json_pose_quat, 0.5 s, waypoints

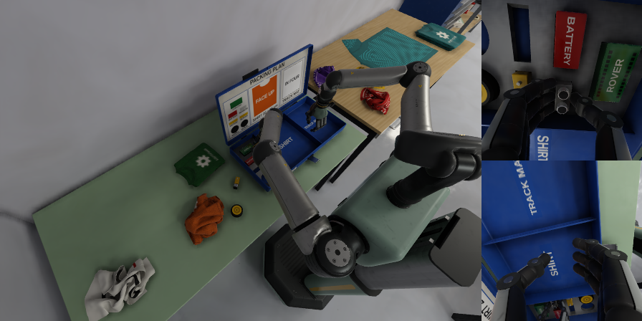R 509 -338 150, -1 0 -100, -99 13 1, 34, tips 0 -27 145, 23 25 147, 0 25 147, -23 25 147. L 600 -55 35, 0 0 -100, 100 2 0, 20, tips 0 21 145, 23 -17 147, 0 -17 147, -23 -17 147. Base. Camera 170 489 1053, 39 -35 -85, -64 -77 3
{"right": {"position": [0.509, -0.338, 0.150], "rotation": [0.005, 0.658, -0.753, -0.002], "gripper": 0.034, "thumb": [0.000, -0.027, 0.145], "index": [0.023, 0.025, 0.147], "middle": [0.000, 0.025, 0.147], "ring": [-0.023, 0.025, 0.147]}, "left": {"position": [0.600, -0.055, 0.035], "rotation": [0.000, -0.699, -0.715, -0.002], "gripper": 0.020, "thumb": [0.000, 0.021, 0.145], "index": [0.023, -0.017, 0.147], "middle": [0.000, -0.017, 0.147], "ring": [-0.023, -0.017, 0.147]}, "base": [0.000, 0.000, 0.000]}

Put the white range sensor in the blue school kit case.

{"right": {"position": [0.509, -0.339, 0.150], "thumb": [0.000, -0.026, 0.145], "middle": [0.000, 0.024, 0.146], "ring": [-0.023, 0.024, 0.147]}, "left": {"position": [0.600, -0.054, 0.035], "gripper": 0.028, "thumb": [0.000, 0.026, 0.145], "index": [0.023, -0.021, 0.147], "middle": [0.000, -0.022, 0.147], "ring": [-0.023, -0.021, 0.147]}}
